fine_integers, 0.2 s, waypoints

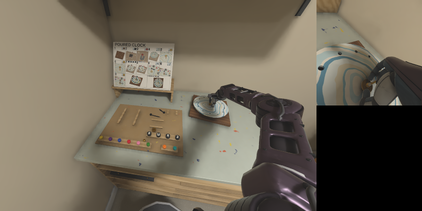R 559 -549 50, 0 -1 -100, 90 -43 0, 12, tips 12 20 91, 15 52 92, 6 38 53, -9 36 47, -18 35 43. Base. Head -18 41. Camera 131 -29 534, 72 -23 -66, -30 -95 0
55881,-54908,4978,26591,16692,-97,1234,1221,1965,9108,1509,5163,9223,561,3756,5273,-870,3626,4681,-1841,3505,4280,0,0,0,-3066,7186

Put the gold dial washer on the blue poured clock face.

55827,-54892,4423,26595,16692,-105,0,1188,2190,8938,1615,4501,8916,563,3761,5270,-879,3647,4650,-1790,3428,4333,-14,-5,-1,-3040,7186
